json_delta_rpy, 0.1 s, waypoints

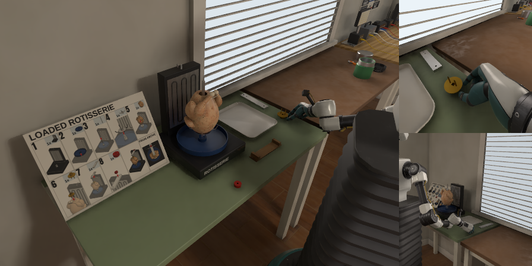R 352 -480 835, 64 2 -77, 4 -100 0, 9, tips 15 30 124, 15 65 125, 7 43 74, -10 40 66, -21 39 60. Base. Camera 297 789 1609, 31 -74 -60, -92 -40 1

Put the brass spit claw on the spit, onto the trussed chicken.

{"arm": {"position": {"x": 14.3, "y": 0.3, "z": 0.9}, "rotation": {"roll": 0.2, "pitch": -0.5, "yaw": 0.5}, "grip": 0.11, "thumb": {"thumb_x": -0.3, "thumb_y": -1.7, "thumb_z": 0.4}, "index": {"index_x": -0.3, "index_y": 0.7, "index_z": 0.2}, "middle": {"middle_x": -0.1, "middle_y": 0.1, "middle_z": 0.5}, "ring": {"ring_x": 0.0, "ring_y": 0.1, "ring_z": 0.4}, "little": {"little_x": 0.2, "little_y": 0.1, "little_z": 0.4}}}
